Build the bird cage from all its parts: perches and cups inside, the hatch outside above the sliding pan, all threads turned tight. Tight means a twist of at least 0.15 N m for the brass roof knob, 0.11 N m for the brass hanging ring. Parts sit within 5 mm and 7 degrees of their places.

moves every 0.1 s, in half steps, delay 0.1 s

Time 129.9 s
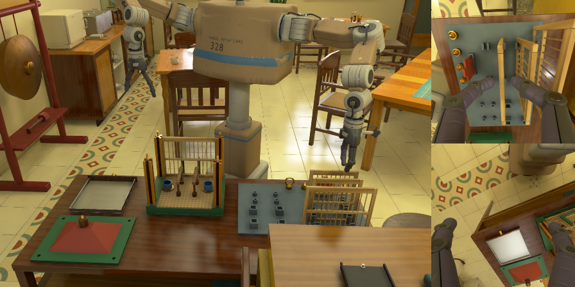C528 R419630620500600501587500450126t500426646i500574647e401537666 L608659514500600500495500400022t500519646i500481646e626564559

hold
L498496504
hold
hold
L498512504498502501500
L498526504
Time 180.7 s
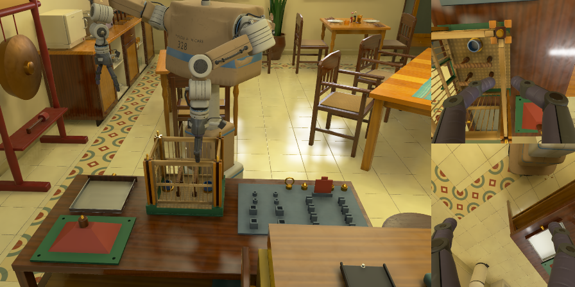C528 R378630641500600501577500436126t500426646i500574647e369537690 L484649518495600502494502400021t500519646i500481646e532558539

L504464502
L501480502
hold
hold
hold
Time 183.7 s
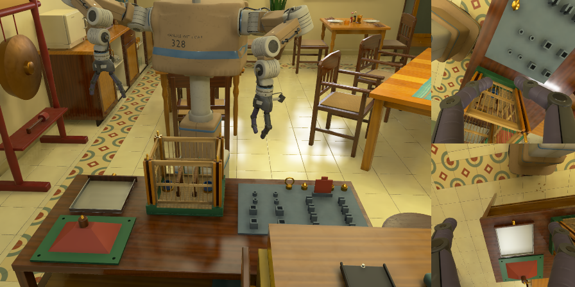C528 R386630615500600501597500476126t500426646i500574647e356537654 L540646550493600497546501411031t500524646i500477646e574555592

L569536497490466506500
L569536497490466506500
L569536497490468506500
L569536497489468505500
L571536496489466505500
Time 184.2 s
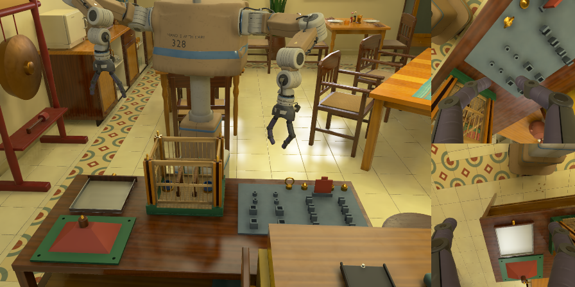C528 R386630615500600501597500476126t500426646i500574647e356537654 L558657548490598486570497429033t500525646i500475646e589562599

L569536497490466506500
L567534498490468506500
L569536497487466506500
L569536497487466506500
L569536497490466506500e515520516
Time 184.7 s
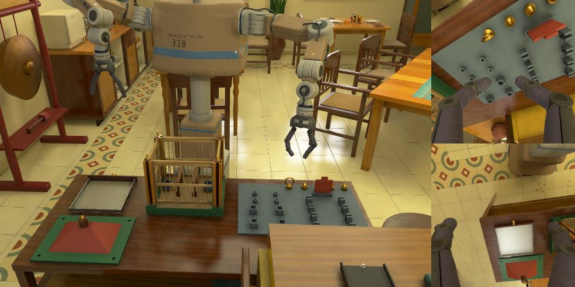C528 R386630615500600501597500476126t500426646i500574647e356537654 L578667546491596473589496455033t500525646i500475646e599570608

L566534496490468506500e510518512
L564534497489468505500
L564534497489468505500
L557530497490470506500
L547524499492476505500
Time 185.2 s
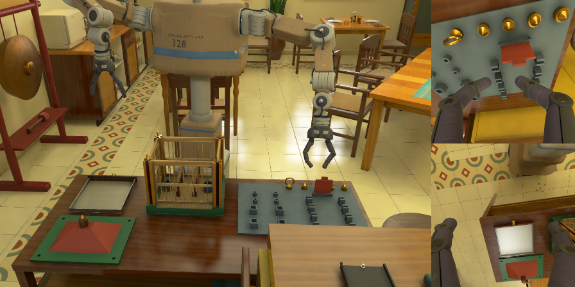C528 R386630615500600501597500476126t500426646i500574647e356537654 L596678544495593463599499484033t500525646i500475646e603576613

L533514500494484502500
L514504500496492500500
L501498502
hold
hold
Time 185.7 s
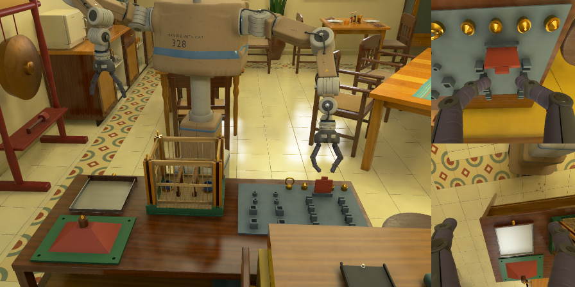C528 R386630615500600501597500476126t500426646i500574647e356537654 L602681543497591459600500494033t500525646i500475646e604579614

hold
hold
L498496504
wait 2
L494510499
L494524494502498499500
L496526493
L498522494
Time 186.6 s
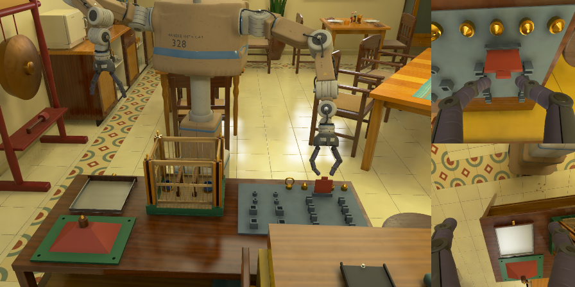C528 R386630615500600501597500476126t500426646i500574647e356537654 L601685542498592460600500495033t500525646i500475646e602581612

L497512499
hold
L500496504
hold
Lt500496500i500504500
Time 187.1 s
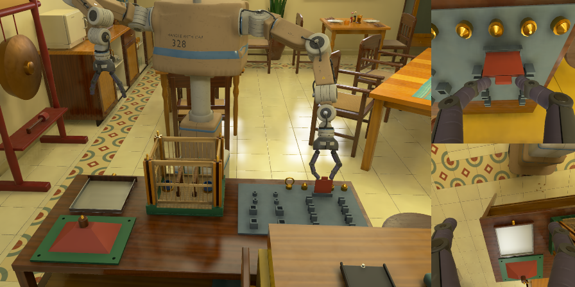C528 R386630615500600501597500476126t500426646i500574647e356537654 L601688542498592460600500495033t500525646i500475646e600584611

L499496503498500501500
L500496504i500504500
Lt500496500i500504500
Li500504500
L499496503t500496500i500504500
